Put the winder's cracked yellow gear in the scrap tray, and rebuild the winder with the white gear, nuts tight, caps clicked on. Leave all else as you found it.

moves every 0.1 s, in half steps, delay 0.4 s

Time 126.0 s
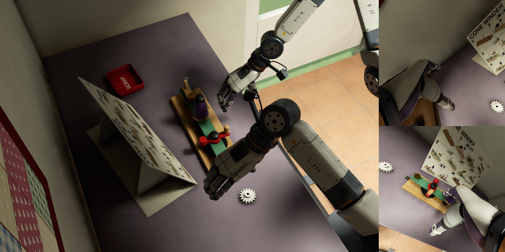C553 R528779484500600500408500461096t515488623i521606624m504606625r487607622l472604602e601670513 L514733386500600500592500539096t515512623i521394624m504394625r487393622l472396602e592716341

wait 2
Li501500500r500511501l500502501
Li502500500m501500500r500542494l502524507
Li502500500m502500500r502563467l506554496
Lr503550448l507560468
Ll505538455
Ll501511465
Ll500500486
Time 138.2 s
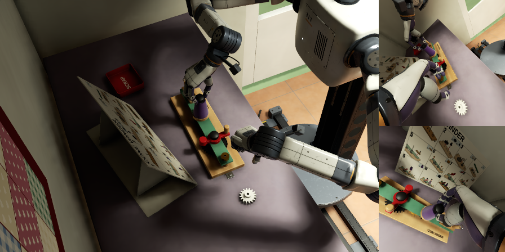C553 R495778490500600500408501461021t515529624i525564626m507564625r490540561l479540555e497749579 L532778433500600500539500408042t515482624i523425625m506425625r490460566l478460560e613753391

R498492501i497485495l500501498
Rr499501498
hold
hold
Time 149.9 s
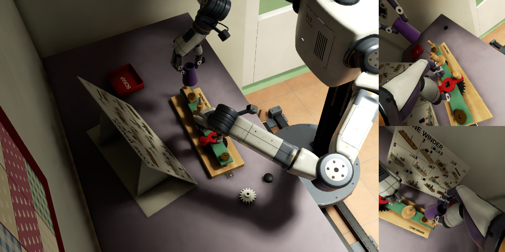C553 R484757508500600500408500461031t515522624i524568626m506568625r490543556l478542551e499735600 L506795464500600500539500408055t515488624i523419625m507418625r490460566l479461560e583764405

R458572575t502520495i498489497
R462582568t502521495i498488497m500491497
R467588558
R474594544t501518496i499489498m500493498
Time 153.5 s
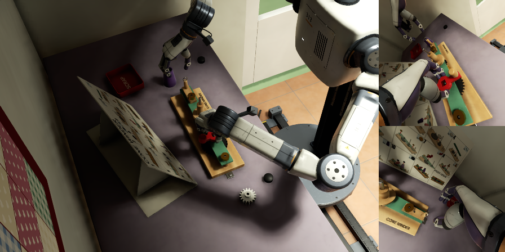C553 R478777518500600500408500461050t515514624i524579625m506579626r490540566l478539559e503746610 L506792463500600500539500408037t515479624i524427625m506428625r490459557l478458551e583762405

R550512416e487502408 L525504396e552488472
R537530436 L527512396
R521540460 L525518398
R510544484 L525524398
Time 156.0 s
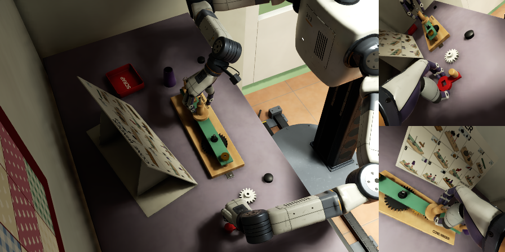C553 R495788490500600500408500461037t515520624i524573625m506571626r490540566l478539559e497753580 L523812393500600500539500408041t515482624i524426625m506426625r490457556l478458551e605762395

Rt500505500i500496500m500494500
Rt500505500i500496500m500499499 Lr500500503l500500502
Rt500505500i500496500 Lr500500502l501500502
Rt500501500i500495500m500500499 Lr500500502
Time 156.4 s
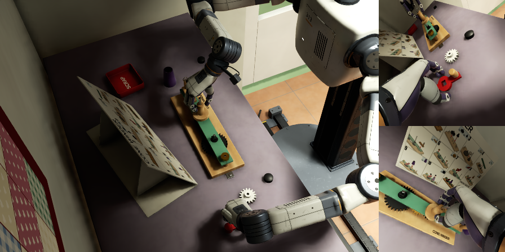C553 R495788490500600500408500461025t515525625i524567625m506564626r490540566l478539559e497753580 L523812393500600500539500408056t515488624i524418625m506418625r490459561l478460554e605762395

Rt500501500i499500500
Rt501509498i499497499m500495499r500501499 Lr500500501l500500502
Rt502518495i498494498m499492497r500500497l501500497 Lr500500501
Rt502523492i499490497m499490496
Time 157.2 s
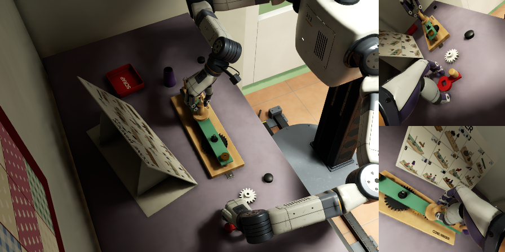C553 R495788490500600500408500461016t515532624i524563625m506562625r490540564l479539557e497753580 L523812393500600500539500408056t515489624i524418625m506418625r490460566l479461559e605762395

Rr500500497l500500498 L499456504
L495440525500506500500
L490434549500516500500
Rr500501498l500501499 L485440576500524500500e477482501
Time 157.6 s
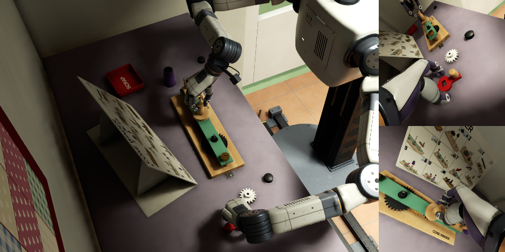C553 R495788490500600500408500461016t515532624i523563625m506562625r490540560l479540554e497753580 L523809393500600500539500408056t515489624i524418625m506418625r490459566l479461559e605761395

L482448593500530500500e468486505
L481458604500532500500e459494510
Rr499501499l500501499 L480466606502534499500e453498516
L481474610501534498500
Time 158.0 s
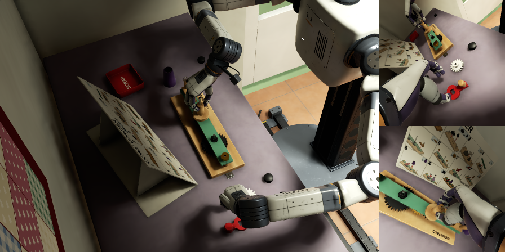C553 R495788490500600500408500461016t515532624i523563625m506562625r491540558l479540553e497753580 L521797403500600500530500405056t515489624i524418625m506418625r490459566l479461559e603758395

L480484613501534498500
Rt501521493r500502499 L479500604500532500500
R500498500 L482514591500530500500
R500482500 L489528560500518500500
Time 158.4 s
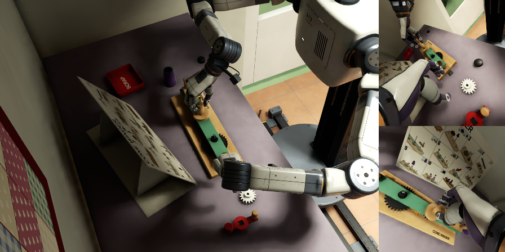C553 R495788490500600500408500461016t515532624i523563625m506562625r490541556l478541551e497752580 L517789425500600500506500400056t515489624i524418625m506418625r490459566l479461559e594757398

R500460500 L496538528502508499500
R500430500 L500538506
R500410500e493448490 L500532500
R500402500 L500520500
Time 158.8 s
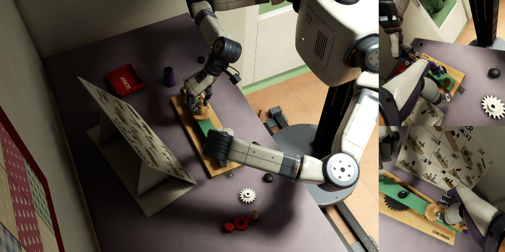C553 R495787490500600500408500461016t515531624i523563625m506562625r490543556l478542551e497752580 L514792444500600499486499401056t515489624i524418625m506418625r490459566l479461559e583760404

R499408502
R493426519
R487448540e500458540 Le500502500
R475468568e505460578 Le501492496
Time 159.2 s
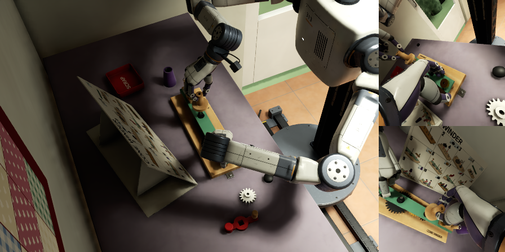C553 R495770490500600500408500461016t515531624i523563625m506562625r490543556l478541551e496743578 L514798445501600500485500401056t515489624i524418625m506418625r490459566l479461559e583763405

R467482591e512476603
R462496603e520504607
R462506603e527518609
R462518601e536516610
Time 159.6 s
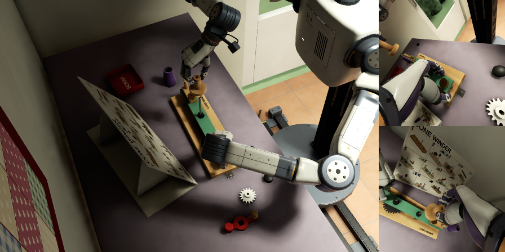C553 R491757500500600500408500461016t515531624i523563625m506562625r490543556l478541551e496734586 L514799445501600500485500401056t515489624i524418625m506418625r490459566l479461559e584763405

R463524599
R464532601
R465536598e556530596
R466544594e559526584
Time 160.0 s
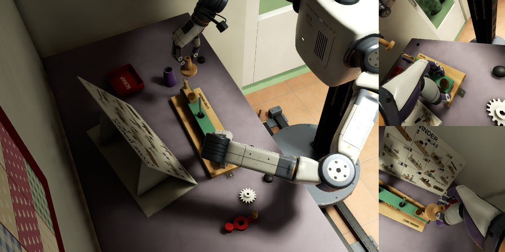C553 R483759522500600500408500461016t515531624i523563625m506562625r490543556l478541551e502736609 L514798445500600500485500401056t515489624i524418625m506418625r490459566l479461559e584762404

R467552590e565514583
R469560585
R472568580
R475580570
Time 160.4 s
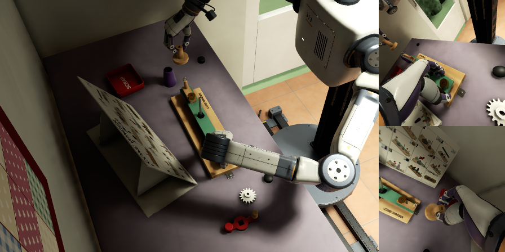C553 R476768542500600500408500461016t515531624i523563625m506562625r490543556l478541551e513741629 L514798445500600500485500401056t515489624i524418625m506418625r490459566l479461559e584762404

R478588559
R484592543
R490592528
R496572514
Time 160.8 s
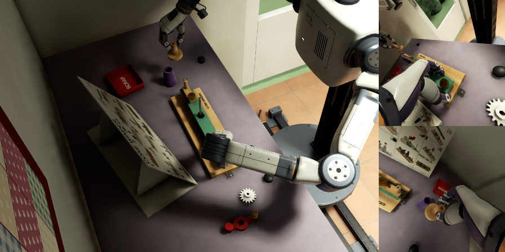C553 R470781556500600500408500461016t515531624i523563625m506562625r490543556l478541551e526742642 L514798445500600500485500401056t515489624i524418625m506418625r490459566l479461559e584762404

R499550504
R500524500
hold
hold
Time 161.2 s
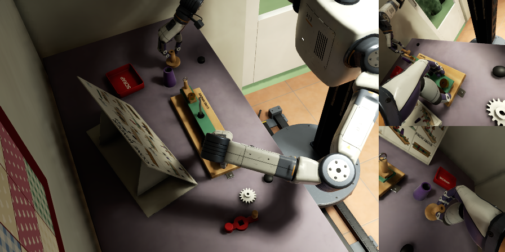C553 R468799563500600500408500461016t515531624i523563625m506562625r490543556l478541551e530744646 L514798445500600500485500401056t515489624i524418625m506418625r490459566l479461559e584762404

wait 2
Rt500511497i499495499m500494498 Lt500489500i500510500m500511500
Rt500500499i500499500m500499500 Lt500494500i499503500m500503499
Rt500498500i500502500m500502500 Li500504500m500503500
Rt500496500i500504500m500504500 Lt500497500i500504500m500504500
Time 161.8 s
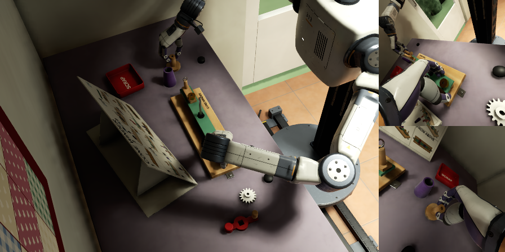C553 R468802563500600500408500461016t515531624i523562625m506562625r490543556l478541551e531745646 L514798445500600500485500401056t515489624i524418625m506418625r490459566l479461559e584762404

Rt500492500i500510500m500510500r500499502l500499501 Li500504500m500504500
Rt500492500i500508500r500497503l501497503 Lt500496500i500504500m500504500
Rt501495500i500504500r500498506l500498505 Lt500494499m500503499
Rt501499500m500501500r500499504l500499503 Lt501487497i499506499m500507498r500500497l500500498
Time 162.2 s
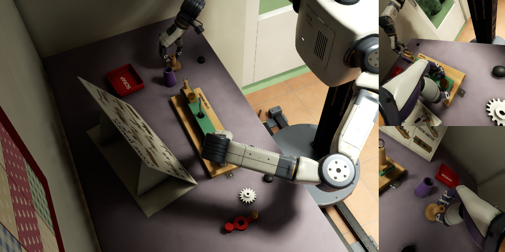C553 R468802563500600500408500461021t514528624i524565625m506564625r490543556l478541551e530745646 L514798445500600500485500401043t515482624i524425625m506424625r490459566l479461559e584762404

Rl500500502 Lt500497500i500502500m500502500r500500499l501500500
Rr500500502l501500502 Lt500504501i500499500m500498501r500500501
Lt500507502l500500501
Rr500500502 Lt500504501
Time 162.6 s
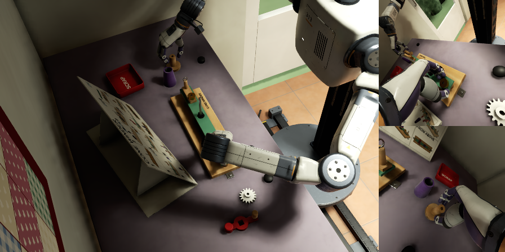C553 R468802563500600500408500461036t515521624i524572625m506572626r490540561l478539555e530745646 L514798445500600500485500401029t515474623i524430625m506430624r490459565l478461559e584762404

R500490500r500500502l500500502
R500470500r500500502
R503450491500504500500r500500502l500500502
R510438472502514501500
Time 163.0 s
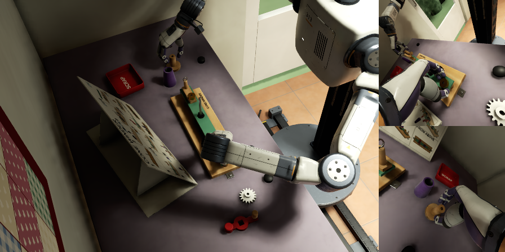C553 R468802563500600500408500461036t515521624i524572625m506572626r490540563l479539557e530745646 L514798445500600500485500401035t515478625i524429625m506428625r490460566l478461559e584762404

R518436449504524501500r500500501e449504457
R522440428506534498500e424508429
R526446413508542498500
R532454405508546498500
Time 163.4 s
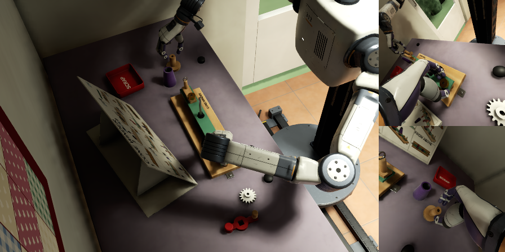C553 R469791559500600501406500467036t515521624i524572625m506572626r490540565l478539560e529744644 L514798445500600500485500401035t515478625i524429625m506428625r490460566l478461559e584762404

R532462400508546498500
R532470398510548497500e417478352
R534480398509550495500e433450349
R533488396509550495500e450424348
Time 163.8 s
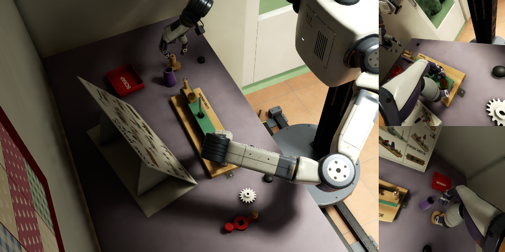C553 R475780542502600504400502497036t515521624i524572625m506572626r490540566l478539560e511746626 L514798445501600500485500401035t515478625i524429625m506428625r490460566l478461559e584762404

R532506400507548496500e472420358 Le498498501
R530524412505544496500e487440374
R521542433503534497500e498466403
R512560459501520498500e502482437
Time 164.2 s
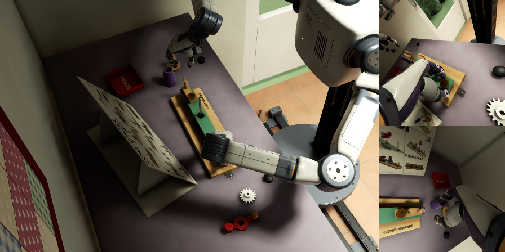C553 R482777523507599508404504527036t515521624i524572625m506572626r490540566l478539560e497738595 L514798445501600500485500401035t515478625i524429625m506428625r490460566l478461559e584762404

R505562482501508498500e502488466
R503550495499502498500e502490485
R500538500e502484493
R500532500e502486493
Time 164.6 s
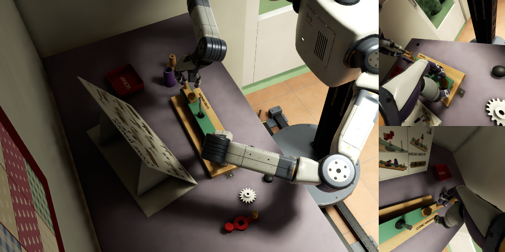C553 R487785508511599509414504550036t515521624i524572625m506572626r490540566l478539560e496729573 L514798444501600500485500401035t515478625i524429625m506428625r490460566l478461559e584762404

R500524500500500500500e502486493
R500512500
hold
hold
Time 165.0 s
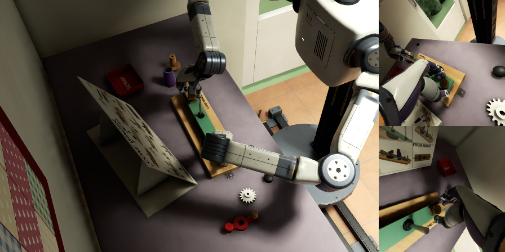C553 R487795508512599509414505551036t515521624i524572625m506572626r490540566l478539560e496726571 L514798445500600500485500401035t515478625i524429625m506428625r490460566l478461559e584762404

hold
Rt500505500i500495500m500494500e501492498 Lt500493499i500504500m500505500
hold
Rt500505500i500495500m500494500e503480497 Lt500494500m500505500
Rt500505500i500495500m500494500 Lt500497500i500504500m500505500
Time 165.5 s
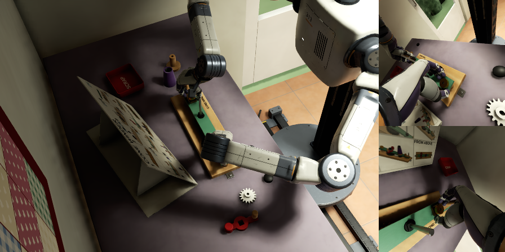C553 R487796508511599509414505551036t515521624i524572625m506572626r490540566l478539560e497725570 L514798445500600500485500401035t515478625i524429625m506428625r490460566l478461559e584762404

Rt500504500i500495500m500494500 Lt500502500m500505500
R500500500500498500500t500499500i500495500m500499500 L500500500500498500500i500504500m500501500
R500500500500494500500t500506498i500497499m500496498 L500500500500494500500i500504500m500499499
R502502499500490500500t501518495i499493498m500491496r500500498l500501498 L501500498501490502500t500499500i500499500m500502499
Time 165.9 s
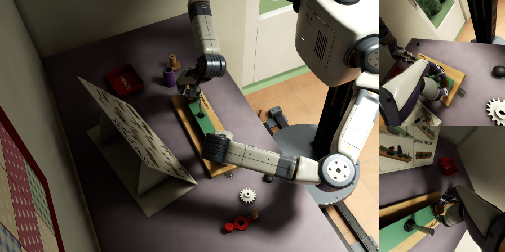C553 R487796508511599509414505551024t515527625i524566626m506565626r490540566l478539560e497722569 L514798445500600500485500401024t515472624i524433625m506434625r490460566l478461559e584762404

R502500499500476500500t502528490i498489495m500487494r500500497l501500497e501490510 L501500498499476502500t501488498i499504499m500507498r500500498l501500499
R502500499500458500500t502529489i498487495m499486493l501501497 L500500500498456501500t502478494i498509497m499512496r500500497l501500497
R502500499500428500500i498486495m499485493r500500497l501501497 L499500498500424500500t503473490i498513496m499515494
R502500499500402500500r500500497 L499500498500400500500r500500497l501500497
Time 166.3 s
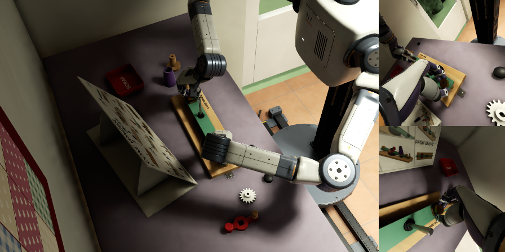C553 R487796508511599510412505548021t516528624i524563626m506563626r490540565l478539559e497722570 L514798445500600500489500401024t515474624i524435625m506434625r490460566l478461559e585762404

R502498501500394500500l500500498 L502500499500392500500i498514496m500515494r500500497
R502500501500398500500r500500497l500500498 L500500500501394502500r500500497l500500498
R502500501500402500500 L500500500501398502500t502476491r500500497l500500498
R502500501499402498500r500501497l500501498e516500581 L500500500501400502500l500500498e530508495
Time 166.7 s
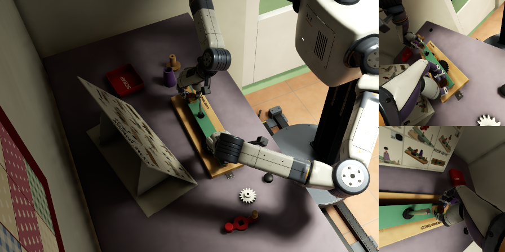C553 R487796508504599515400505492018t516530624i524563625m506563625r490541561l479540555e497720579 L514798444501600499547499412018t516469624i524436625m506436625r490460562l479461556e596763399

R502500501498404499500 L500500500500402500500t502475490r500499497l500499498
R502500501498412499500 L500500500500408500500
R503500503499416498500t500527490r499501499l500501498e515492542 L500500500500414500500
R503500503499422498500 L500500500501418502500r499499498l500499499
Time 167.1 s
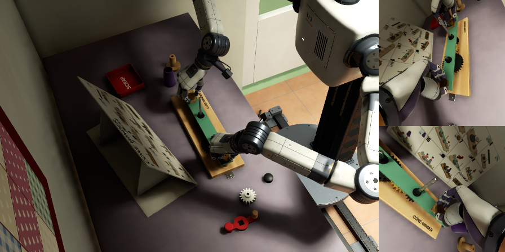C553 R487796508495599515425506435018t517530624i524563625m506563625r490541558l479541553e499720596 L514798445500600500591500458018t516470624i524437625m506437625r490460559l479461554e607763396

R501500504499428498500 L500500500500424500500
R501500504499432498500r500501499e502510512 L500500500500428500500
R499500502500434500500e498518507 L498500501499432498500r500498499l500499499
R501500502498438501500 L500500500499436498500
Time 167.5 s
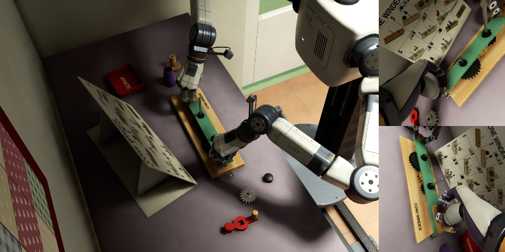C553 R487796508488599509476506403018t516530624i524563625m506563625r490542557l478542551e502719605 L514798445500600500598500519018t515470624i524437625m506437625r490459557l479459552e602767398

R501500502499442498500 L500500500499440498500
R499500502499442498500e493530490 L500500500500442500500
R499500502499442498500 L499500502500442500500e445466512
R499500502500440500500 L499500502499440498500e436394490
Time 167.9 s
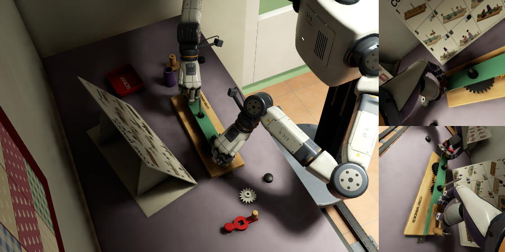C553 R487796508484599502523505403018t516530624i524563625m506563625r490543556l478542550e502723607 L514798445500600500577500564018t515470624i524437625m506437625r490457556l478458551e592772405

R499500502502438499500 L499500502499436498500e433360491
R499500502500436500500 L498500501499434498500e439376506
R499500502500424500500 L500500500502422499500e439388525
R498500501500406500500 L500500500502402499500e439402539
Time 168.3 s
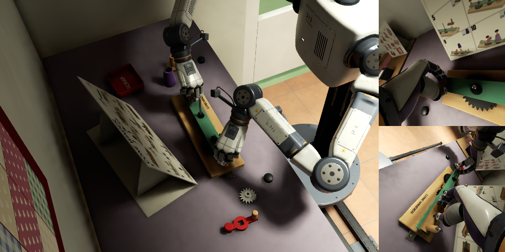C553 R487796508486599494565505425018t516530624i524563625m506563625r490543556l478542550e500729603 L514798445500600500538500593018t514470624i524437625m506437625r490457556l478458551e580764407

R498500501502412499500 L500500500502410499500e450428540
R498500501500444500500 L500500500502444499500
R500498500501472502500 L500500500502472499500e487488512
R500498500501484502500 L500500500502482499500
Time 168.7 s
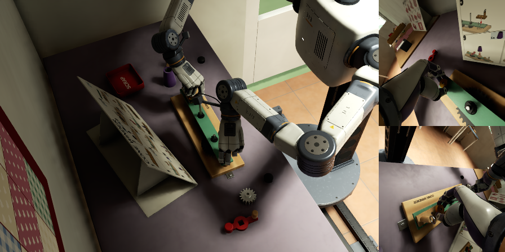C553 R487796508492599487596505474018t515530624i524562625m506563625r490543556l478542550e497733592 L514798445500600499478501597018t514470624i524437625m506437625r490457556l478458551e567741412

R500500500502486499500e502498491 L500500500500484500500e494490506
R500500500500484500500 L500500500500484500500t505474490
R500500500501484502500 L500500500500484500500e495494506
R500500500501484502500 L500500500502484499500
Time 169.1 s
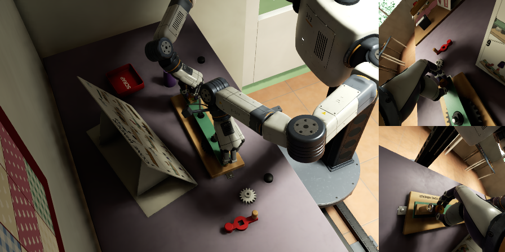C553 R487796508494599486600505494018t515530624i524562625m506563625r490543556l478542550e496733585 L514798445500600500458500591018t514470624i524438625m506437625r490457556l478458551e563736416

R500500500500484500500 L500500500502484499500e495492506
R500500500500484500500 L500500500500484500500
R500500500500484500500 L500500500500484500500e495490506
R500498500502484499500 L500500500500484500500e497484505
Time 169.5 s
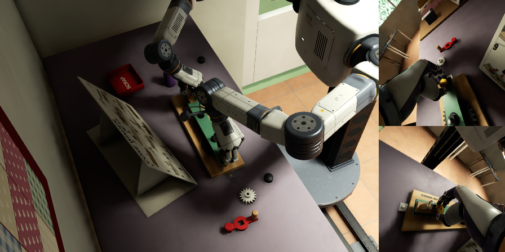C553 R487796508495599485600506506018t515529624i524562625m506563625r490543556l478542550e496733582 L514798445500600500448500585018t515470624i524437625m506437625r490457556l478458551e562735417

R500500500500484500500 L498502507502486499500e490460516
R500500500500484500500 L499504511501486498500e481404541
R500500500500480500500 L501502504502480499500e476360572
R500500500500470500500 L500500500501468502500t503476491i497515494e478366592
